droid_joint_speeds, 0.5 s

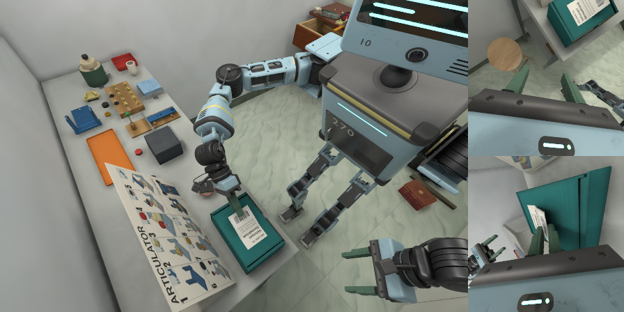R joints 108 34 -93 83 -54 48 32, 577 -45 96, 2 77 -64, -1 -64 -77, 10. L joints 147 70 -117 123 -81 57 5, 475 260 184, 35 -37 -86, -72 -69 0, 64. Torso joints 424. Base. Camera 765 177 781, -36 -48 -80, -81 59 1

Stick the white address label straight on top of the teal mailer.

[0.07, 0.10, 0.02, 0.06, 0.01, 0.09, 0.02, 0.91, 0.00, 0.00, 0.00, 0.00, 0.00, 0.00, 0.00, 0.42, 0.000, 0.000, 0.000, 0.000]
